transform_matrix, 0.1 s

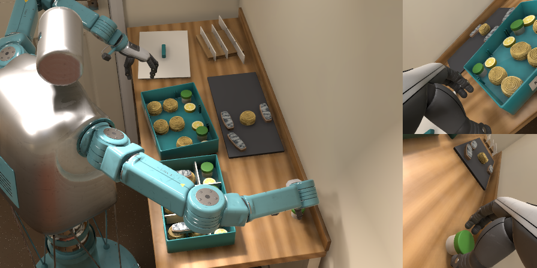R 479 -578 41, 16 -13 -98, 61 79 0, 51, tips 15 14 124, 21 79 125, 4 79 125. L 458 140 118, 0 0 -100, -83 56 0, 63, tips 15 -8 125, 21 -86 125, 4 -86 125. Base. Camera -418 -1138 1386, 47 52 -71, 74 -67 0
right matrix: -0.773 0.613 0.164 0.479 0.599 0.790 -0.128 -0.578 -0.208 0.000 -0.978 0.041; gripper: 0.051; thumb: 0.015 0.014 0.124; index: 0.021 0.079 0.125; middle: 0.004 0.079 0.125
left matrix: -0.559 -0.829 0.000 0.458 -0.829 0.559 -0.001 0.140 0.001 -0.001 -1.000 0.118; gripper: 0.063; thumb: 0.015 -0.008 0.125; index: 0.021 -0.086 0.125; middle: 0.004 -0.086 0.125
base: 0.000 0.000 0.000

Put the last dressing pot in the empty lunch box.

right matrix: -0.772 0.614 0.164 0.479 0.600 0.789 -0.129 -0.578 -0.208 -0.001 -0.978 0.037; thumb: 0.016 0.014 0.125; index: 0.021 0.080 0.125; middle: 0.004 0.080 0.125
left thumb: 0.015 -0.007 0.125
